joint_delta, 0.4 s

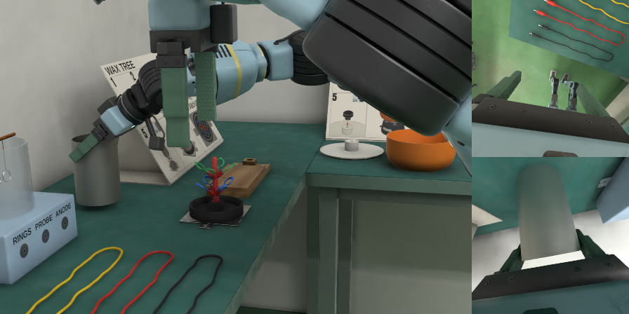R joints 133 31 -108 66 62 -46 -124, 811 -276 120, 77 -7 -64, 9 100 0, 89. L joints 161 48 -96 100 120 -108 55, 460 259 291, 0 0 -100, 0 -100 0, 110. Torso joints 311. Base. Camera 309 859 416, 17 -95 -26, -98 -17 -2

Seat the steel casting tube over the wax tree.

R566593507711456405588490 L501501500501500500500500
